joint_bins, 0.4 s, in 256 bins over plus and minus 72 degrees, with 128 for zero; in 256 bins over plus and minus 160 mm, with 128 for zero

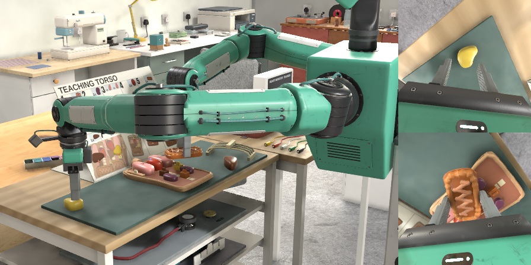R joints 100 4 -102 90 -80 80 38, 528 100 864, 0 -1 -100, -72 70 0, 58. L joints 101 57 -110 83 -83 79 -118, 644 448 837, 0 1 -100, 61 -79 0, 51. Torso joints 518. Camera -296 1529 1411, 46 -84 -29, -88 -47 0

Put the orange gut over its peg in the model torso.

126 118 131 125 126 130 88 124 128 128 128 128 128 128 128 119 128
